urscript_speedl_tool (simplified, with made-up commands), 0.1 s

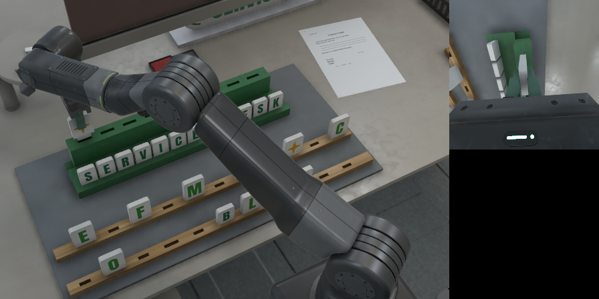R -338 1059 925, 0 100 0, -46 0 89, 11. Base. Camera 1223, 0 78 62, 100 0 0

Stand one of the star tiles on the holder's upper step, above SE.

speedl(in_tool([0.002, -0.002, 0.021, 0.00, 0.00, 0.00]), a=5)
rq_move(255)
set_base([0.000, 0.000, 0.00])
